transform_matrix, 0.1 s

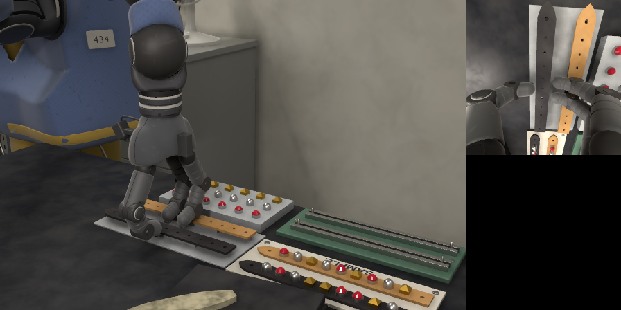R 699 -318 16, 0 0 -100, -18 98 0, 28, tips 0 -26 159, 15 24 160, -15 24 160. Base. Camera 1312 -801 396, -66 68 -32, 72 70 0
matrix: -0.983 -0.182 0.002 0.699 -0.182 0.983 -0.005 -0.318 -0.001 -0.005 -1.000 0.016; gripper: 0.028; thumb: 0.000 -0.026 0.159; index: 0.015 0.024 0.160; middle: -0.015 0.024 0.160
base: 0.000 0.000 0.000

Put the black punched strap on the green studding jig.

matrix: -0.983 -0.182 0.003 0.699 -0.182 0.983 -0.004 -0.318 -0.003 -0.004 -1.000 0.016; gripper: 0.026; thumb: 0.000 -0.024 0.159; index: 0.015 0.022 0.160; middle: -0.015 0.022 0.160
